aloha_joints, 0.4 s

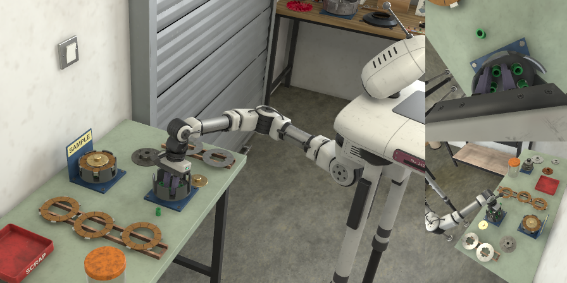R joints 7 93 -81 86 -85 88 -16, 698 380 53, -2 20 -98, 100 9 0, 22. Torso joints 594. Base. Camera -325 1412 1202, 53 -65 -55, -75 -66 6
[0.118, 1.615, -1.416, 1.495, -1.484, 1.531, -0.271, 0.20, 0.594, 0.000, 0.000, 0.000]

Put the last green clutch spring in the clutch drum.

[0.112, 1.644, -1.394, 1.481, -1.458, 1.557, -0.273, 0.20, 0.594, 0.000, 0.000, 0.000]
